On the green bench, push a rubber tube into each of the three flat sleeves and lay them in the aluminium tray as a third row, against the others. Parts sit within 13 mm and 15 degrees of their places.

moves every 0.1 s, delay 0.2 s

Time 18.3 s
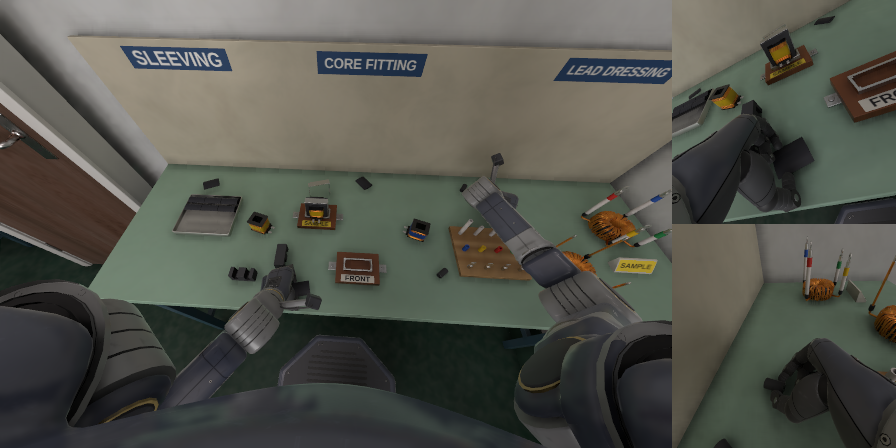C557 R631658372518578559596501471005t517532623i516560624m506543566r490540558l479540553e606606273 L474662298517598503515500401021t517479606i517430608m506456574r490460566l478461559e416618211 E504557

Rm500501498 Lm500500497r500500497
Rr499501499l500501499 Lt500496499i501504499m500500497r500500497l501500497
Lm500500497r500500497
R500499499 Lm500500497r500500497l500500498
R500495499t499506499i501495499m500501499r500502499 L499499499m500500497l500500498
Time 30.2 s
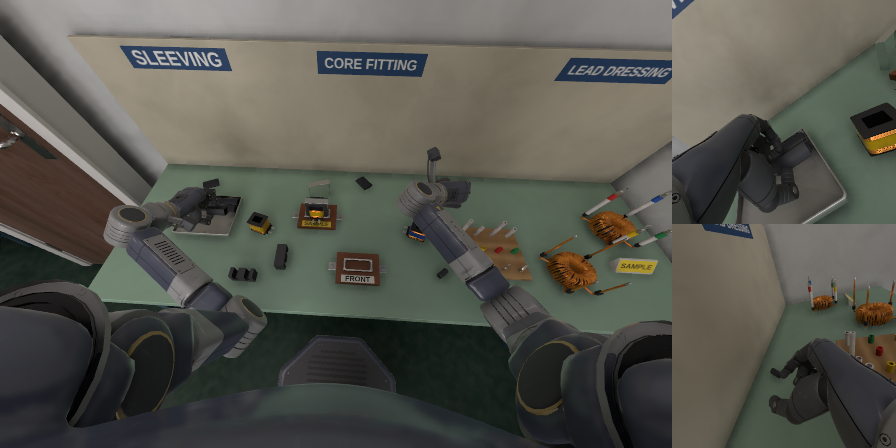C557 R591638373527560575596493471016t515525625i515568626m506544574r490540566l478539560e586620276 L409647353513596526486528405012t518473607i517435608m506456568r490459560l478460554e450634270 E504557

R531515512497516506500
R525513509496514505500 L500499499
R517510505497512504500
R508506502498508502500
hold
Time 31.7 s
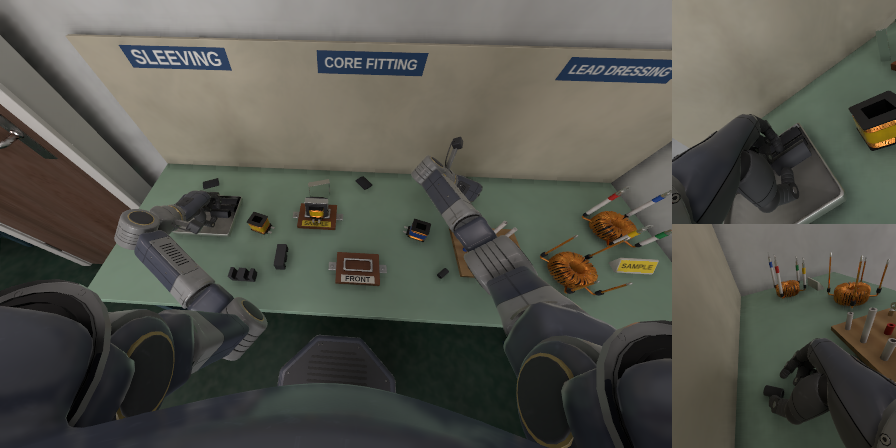C557 R611656382543569558581500441012t516528625i515566626m506544574r490540566l478539560e578609293 L410655355514596525486527405012t518473607i517435608m506456568r490459560l478460554e450634269 E504557

R501505500t499505500i500494500 L500504499t500499500i500501500
R501502499t500505500i501494500 L500502500t500501500i500499500
Rt500505500i501494500 Lt500502500i500497500
Rt499504498i500495498l501500499 Lt500504500i500496500
Rt499508497i501492497m500500497r500500497l501500497 L501499499t499505500i499496500
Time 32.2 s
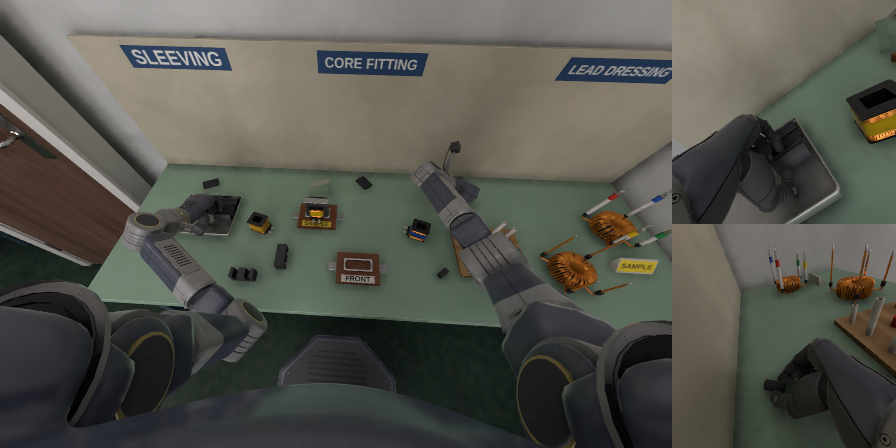C557 R612657383543569558581500441005t516532625i516560627m506544574r490540566l478539560e577609294 L409658355514596525486527405015t517474607i517432609m506456568r490459560l478460554e451634269 E504557

Rt499509497i501491497 Lt499506500i499494499m500500503r500500502l500500502
R500501499t499510497m500500497r500500497l501500497 Lt499503499i499496499m500500504r500501503
Rm500500497r500500497l501500498 Lm500500504r500502503l500500502
Rm500500497r500500497l500500498 Lm500500503r500501503l500500502
Rm500500497r500500497l500500498 Lm500500502
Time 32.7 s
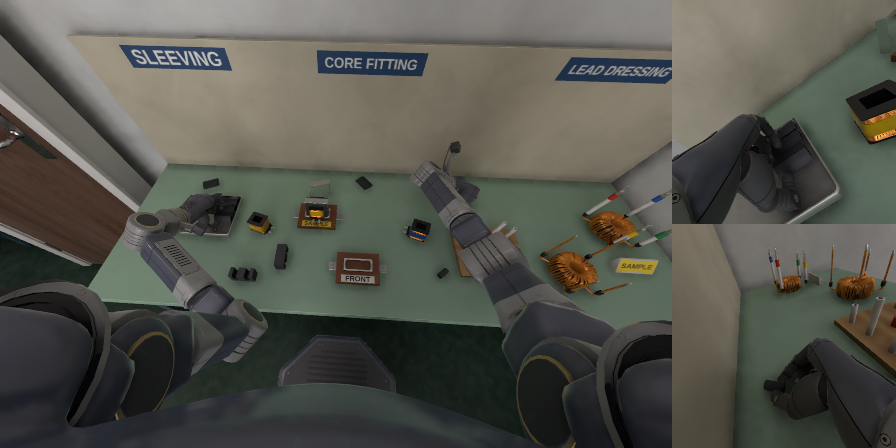C557 R612657383543569558581500441004t516533624i516559626m506544571r491540562l479539556e577609294 L410657355514596525486527405024t516480606i516427608m506456572r490460563l478460557e451634268 E504557

hold
Rm500500497r500501497l500501498 Lm500500501r500499501l501500501
L501499500
Rm500500497l500501498 Lr500500501
Rm500500497r499501499 Ll500501501
hold
L500499499
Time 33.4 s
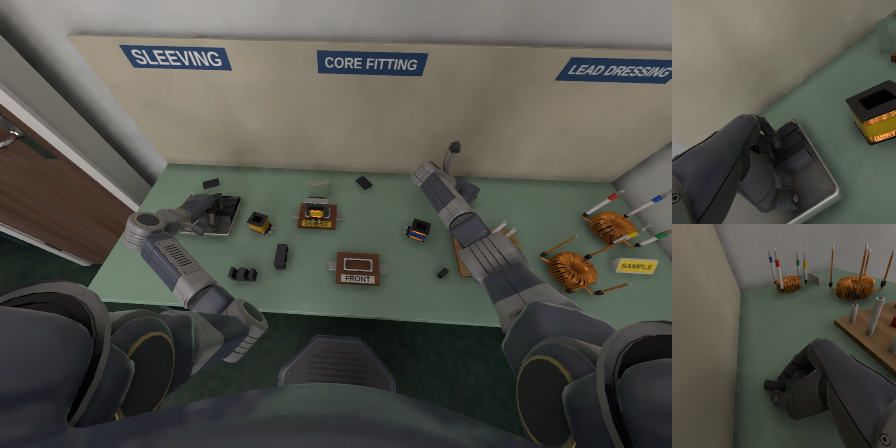C557 R612657383543569558581500441004t516533624i516559626m506545564r490541557l479541552e577609294 L410657356514596525486527405023t516480606i516427608m506456574r490460566l478461559e451634269 E504557

R500498499m500500499r500501499l500501499 L500497499
R500492498 L500493499
R499483498t500507498r500502499 L500488499
R497475497t501504499i501495498m500500501r500501501l500500501 L500484499
R493467496500497499500m500500503r500500502l501499502e512499494 L502480499501500498500
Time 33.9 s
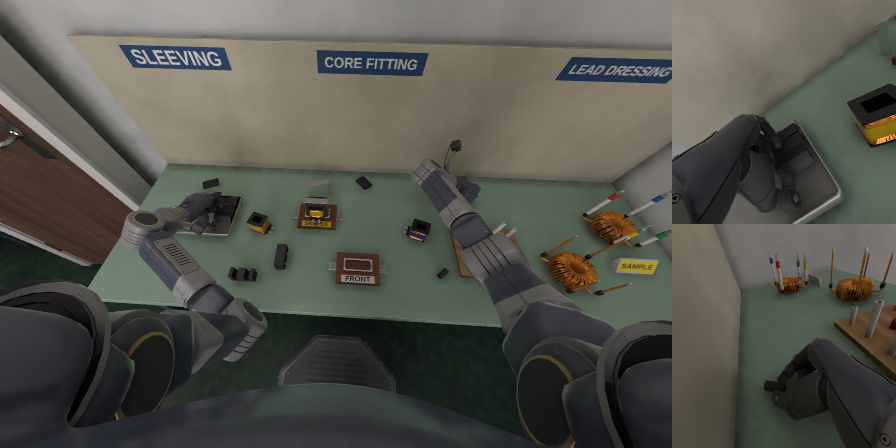C557 R611654382543569558581500441004t515533624i516559626m506545563r490542556l478542551e578609293 L410655355514596525486527405023t516480606i516427608m506456574r490460566l478461560e450634269 E504557

R488461493500491497500i501496499m500499503r500499503l501499503e517503487 L504476499501500495500
R483459491501487495500m500499503e517507483 L510471499502500492500e502495512
R480459489501485493500 L518466500502499490500
R476461488501485493500t501506499i501493498 L527467501502499489500t500504501i500496500
R473464487501485493500t501507498i501492497m500501499r500500499 L534472501502499489500
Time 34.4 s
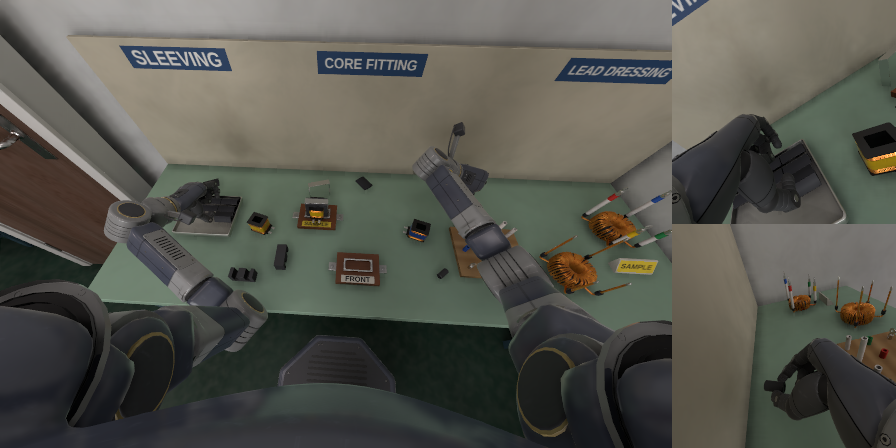C557 R604634379536566566590494456004t515533624i516560626m506544567r490542559l479541554e586612286 L415641356524593528490531405023t516480606i516427608m506456574r490460566l478461560e451632274 E504557

R471466487500485493500t501508498i501491497m500501498l500500499 L539479501502499490500
R469468486500485493500t501509497m500501498r500501498l500501498e509501492 L541484501502500490500
R472471487501485494500m500500498e510499493 L537488501502500490500
R479478490501486494500m500500498r499501498l500501498 L529491501502499491500
R487486494501491496500 L517494500502499493500
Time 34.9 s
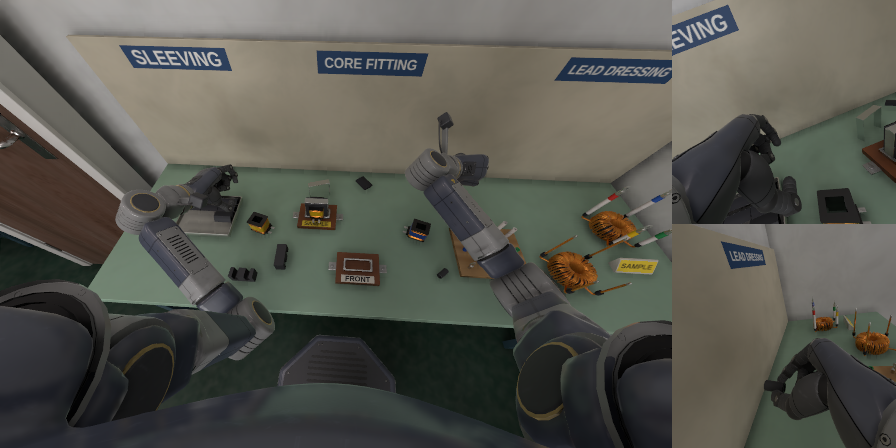C557 R586614372523561576597482486003t516533624i516559625m506545565r490543557l478542552e591614279 L437628357542585532498536407029t516484607i516423608m506456574r490460566l478461560e455634268 E504557

R494494497500496498500t501506499i501494498 L507498499
Rt501504499i500496499m500500501r500499501l501499501
Rm500499503r500499502l501499502
Rr500499503l501499503
Rm500500503
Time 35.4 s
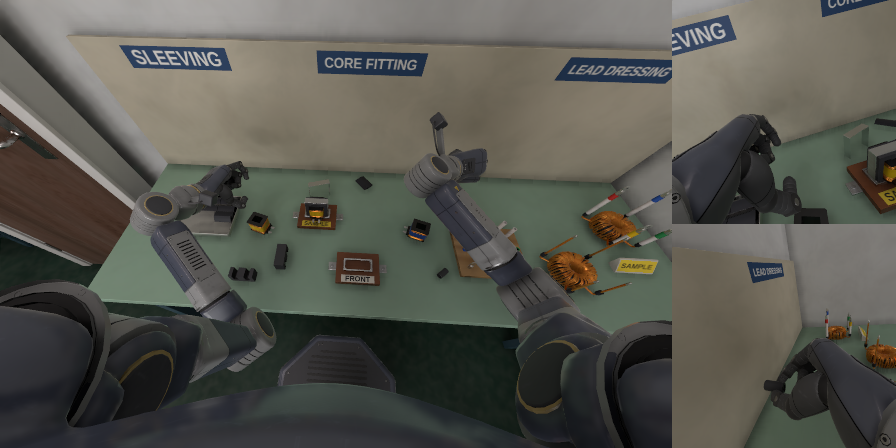C557 R584612371520561577597478492004t516533624i516560626m506544565r490542558l479541552e593614278 L440628357546583533500537407029t516484607i516423608m506456574r490460566l478461560e456635264 E504557

hold
L499499499
hold
hold
L500500499
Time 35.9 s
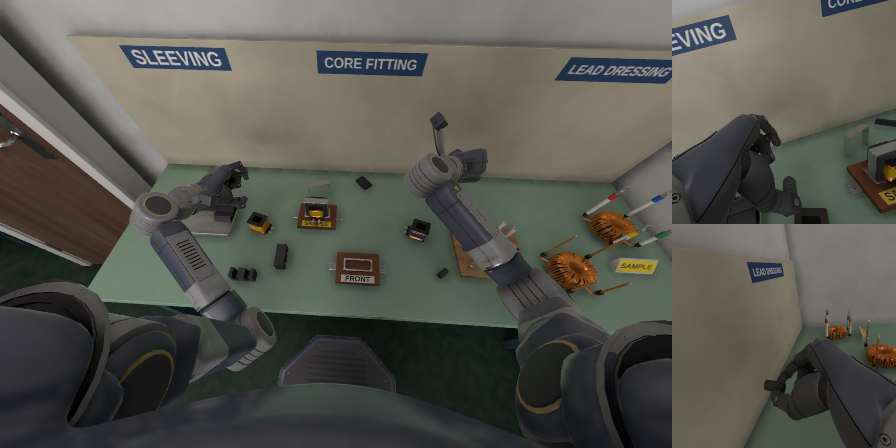C557 R584612371520561577597479491004t516533624i516560626m506544568r490542560l479541554e593614278 L440628357546583533500537407029t516484607i516423608m506456574r490460566l478461560e456635265 E504557

hold
B500499499
B497493491
B492481475
B487468458
B483458445
B480452438
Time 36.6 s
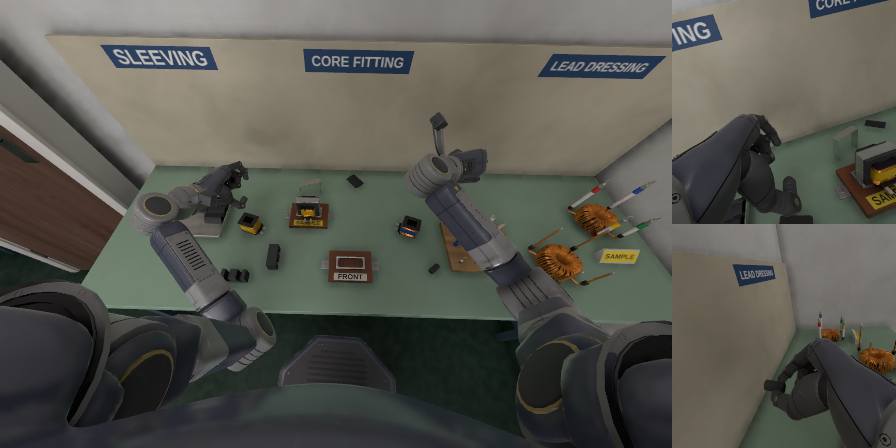C558 R585611371521561577597478491004t516533624i516560626m506544568r490542560l479541554e595614276 L441628357546582533501537407029t516484607i516423608m506456574r490460566l478461560e458635263 E504557

B479451436
B481454440
B484462449
B489473463
B494486480
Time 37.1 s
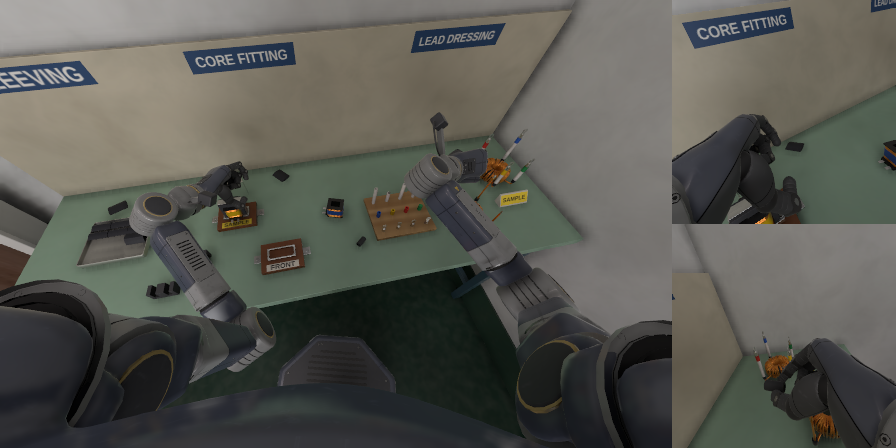C557 R583612371520561577597479492004t516533624i516560626m506544568r490542560l479541554e589614280 L439627357545583533500537407029t516484607i516423608m506456574r490460566l478461560e452635265 E504557

B501494490
B511492483
B521483465
B529474449
B533469441
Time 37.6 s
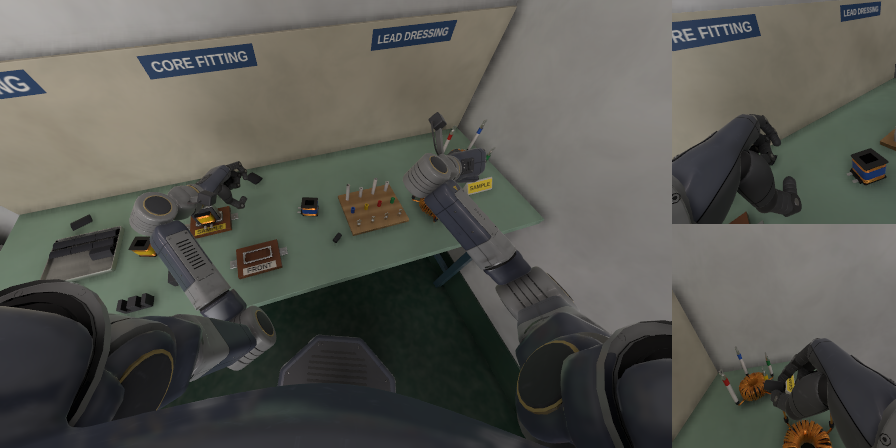C557 R585611372521560577597478491004t516533624i516560626m506544568r490542560l479541554e596614279 L441628358546582533501537407029t516484607i516423608m506456574r490460566l478461560e459635266 E504557

B534468440
B531472446
B524479458
B514488474
hold
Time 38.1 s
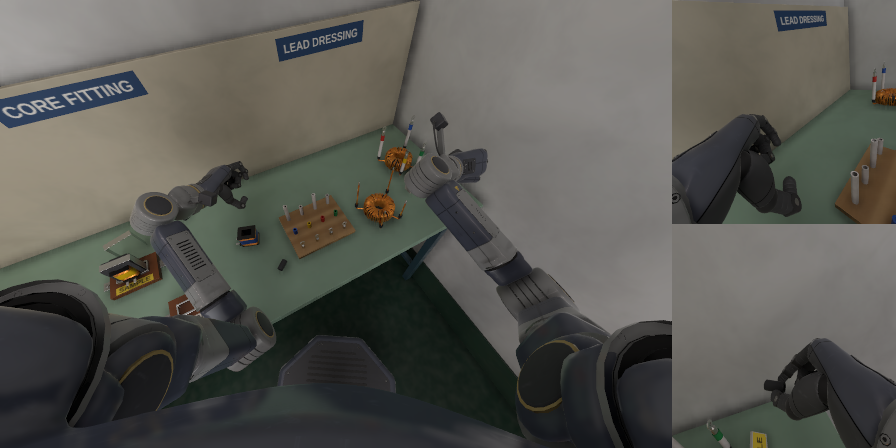C558 R583612371520561577597479492004t516533624i516560626m506544568r490542560l479541554e590614276 L440628356545583533500537407029t516484607i516423608m506456574r490460566l478461560e453635262 E504557

hold
hold
hold
hold
hold
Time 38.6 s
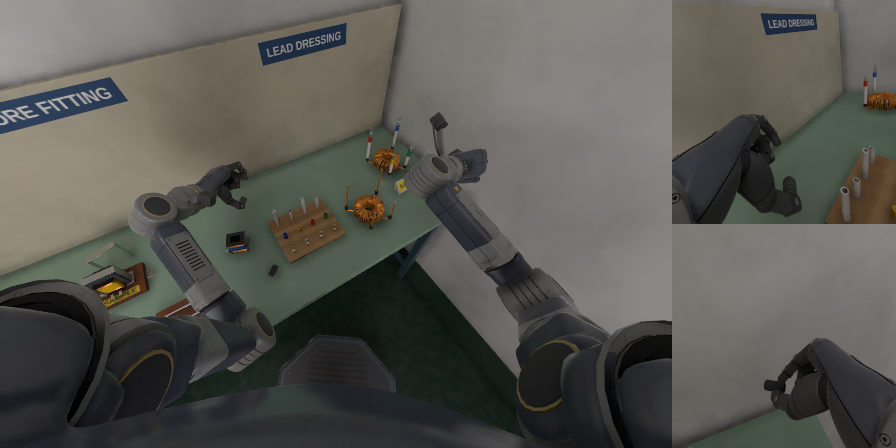C557 R584611371520561577597478491004t516533624i516560626m506544568r490542560l479541554e593614278 L440628357546583533501537407029t516484607i516423608m506456574r490460566l478461560e456635265 E504557

hold
Rt500504499i501494498r500500501
hold
hold
L496497498500493499500
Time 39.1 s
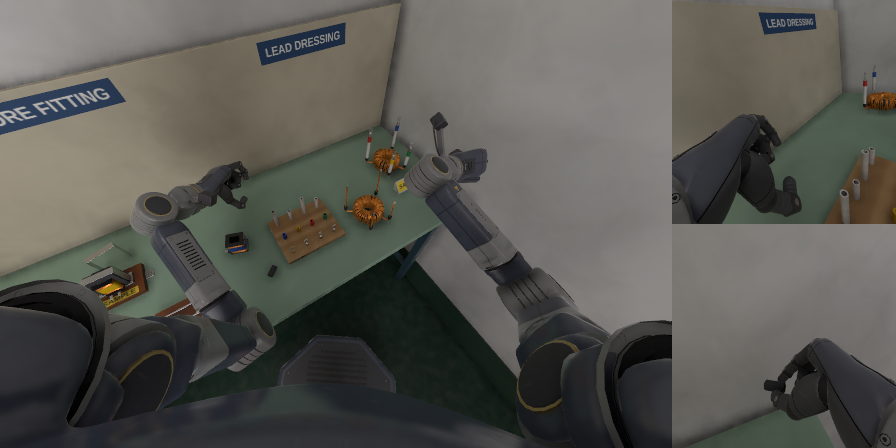C557 R584612371520561577597479491004t516532624i516559625m506544568r490542560l479541554e593614278 L440628357546583533500537407029t516484607i516423608m506456574r490460566l478461560e456635265 E504557

L492495497500486497500
L487494496501484497500
L485494496501483497500
L483495496501482496500
L483497495501482496500
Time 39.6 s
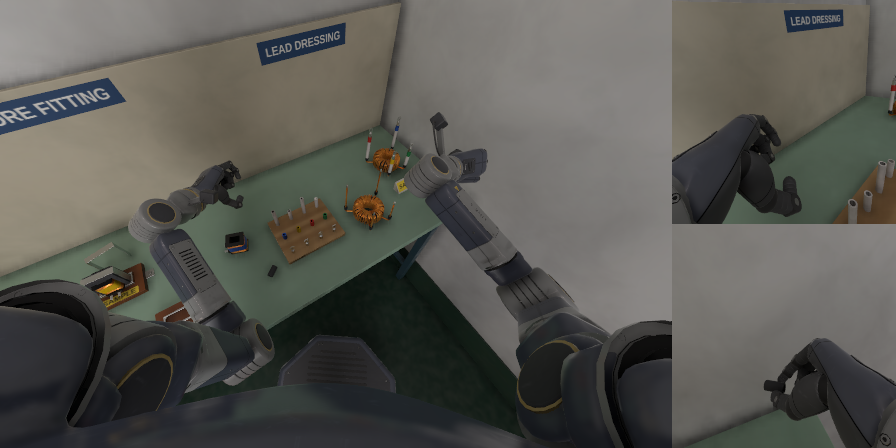C557 R584612371520561577597479491004t516532624i516559625m506544568r490542560l479541554e593614278 L435625357540581543523537410029t516484607i516423608m506456574r490460566l478461560e455636257 E504557

L483498495501482496500
L483498496501482497500
L483499496500482497500
L483499496500482496500
L483500496501481496500
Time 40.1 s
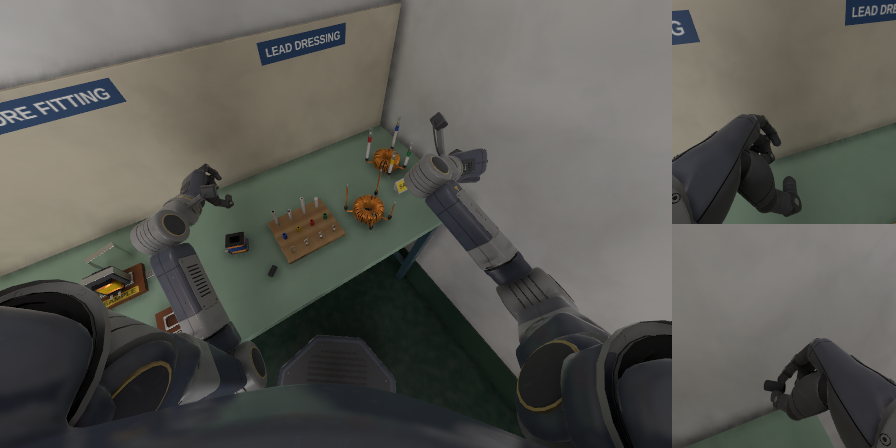C557 R584612371520561577597479491004t516532624i516559625m506544568r490542560l479541554e593614278 L424624355527577557558534426029t516484607i516423608m506456574r490460566l478461560e453637248 E504557

L483500496501481497500
L483501496501482497500
L483502497501482496500
L483503497500482496500
L483502496500482496500
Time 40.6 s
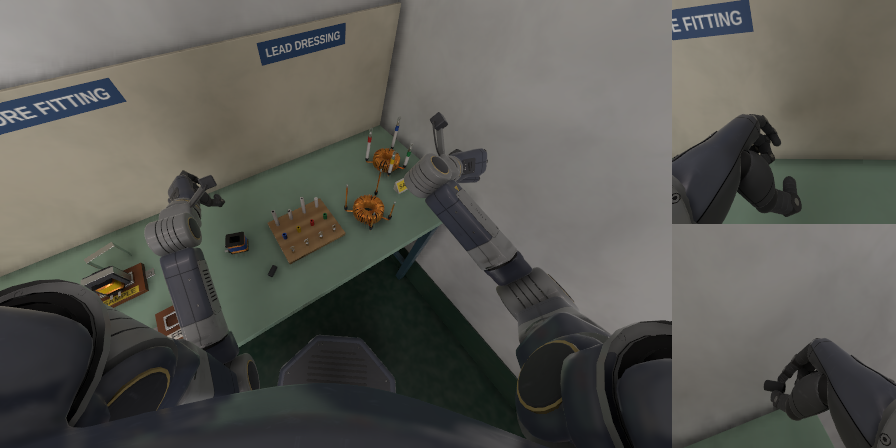C557 R584612371520561577597479491004t516532624i516559625m506544568r490542560l479541554e593614278 L414625354511575565582531451029t516484607i516423608m506456574r490460566l478461560e451637244 E504557

L484502496501482496500
L484503497501482496500
L483504497500482497500
L483504497500481497500
L484505497500481496500
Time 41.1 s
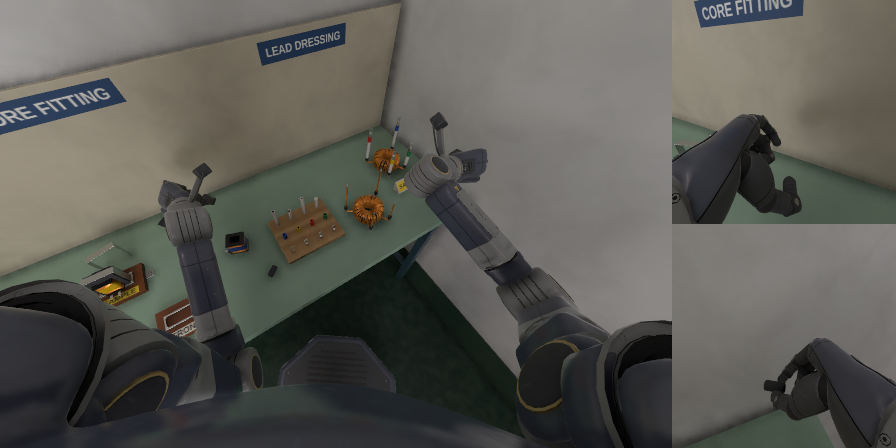C557 R584612371520561577597479491004t516532624i516559625m506544568r490542561l479541554e593614278 L404627352493575566595525482029t516484607i516423608m506456574r490460566l478461560e453637249 E504557

L485505497501482496500
Rt500505499i501496499 L484505497501482497500
L484506497500482497500
L484507497500482496500e514494525
L485507498500482496500
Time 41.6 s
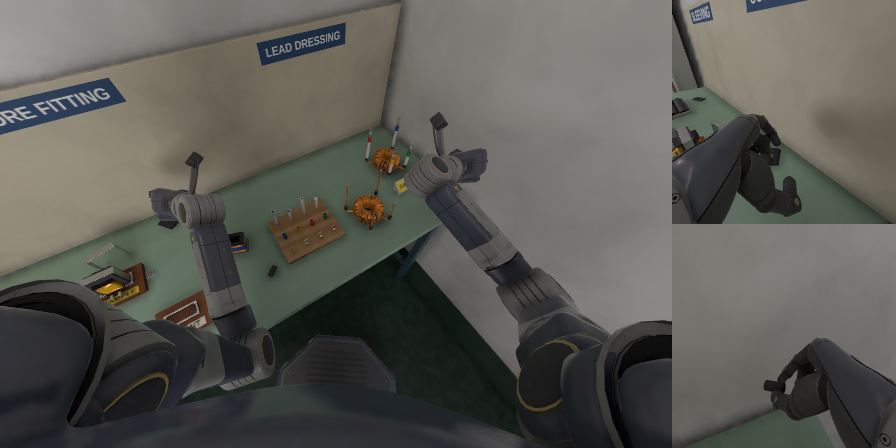C557 R584612371520561577597479491004t516532624i516559625m506544568r490542560l479541554e593614278 L395630351476575562597518517029t516484607i516423608m506456574r490460566l478461560e458636259 E504557

L486508498500482497500
L485508498501482497500
L485509498501482496500
L485510498500482496500
L486511498500482496500
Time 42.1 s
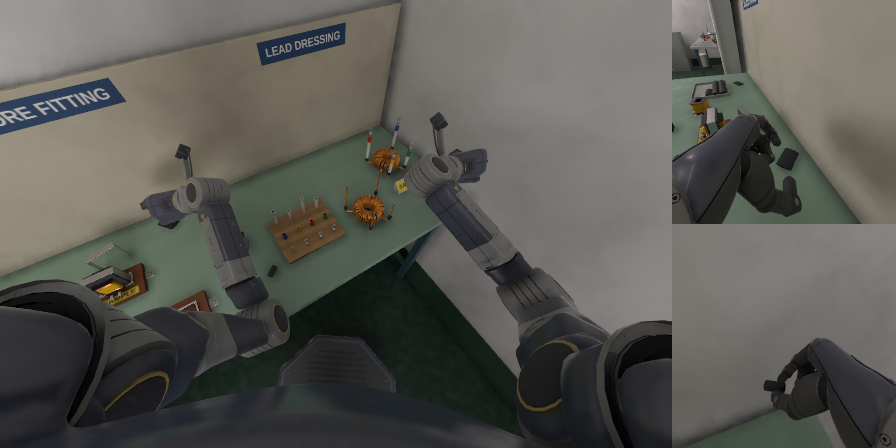C557 R584612371520561577597479491004t516532624i516559625m506544568r490542561l479541554e593614278 L386635350462577551587511549029t516484607i516423608m506456574r490460566l478461560e464631272 E504557

L487511498501482497500
L488512499501482497500
L489513499500482496500
L489513499500482496500
L490514499501482496500
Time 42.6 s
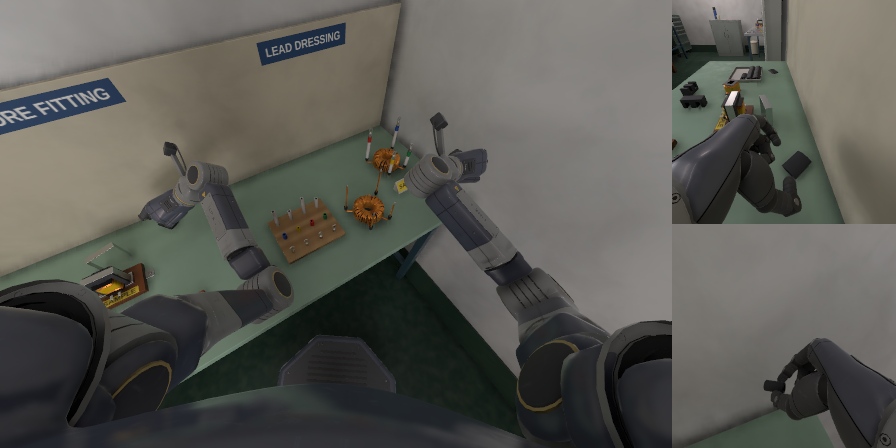C557 R584612371520561577597479491004t516532624i516559625m506544568r490542561l479541554e593614278 L379642349451579536565505576029t516484607i516423608m506456574r490460566l478461560e464624287 E504557

L492515499501482496500
L493515499501483497500
L494512499501484497500
L497509500500486497500
L499504500500492498500
